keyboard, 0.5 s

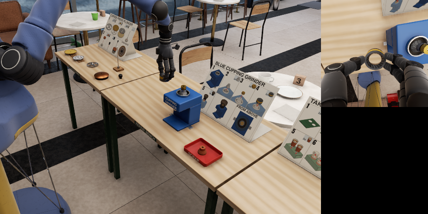R 37 673 1397, 1 100 0, 42 0 -91, 49, tips 0 -36 176, 15 36 178, -15 35 178. Base. Camera 1683, 1 53 84, 100 -2 0

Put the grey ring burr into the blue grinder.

> d69 r35 s80 e6 x15
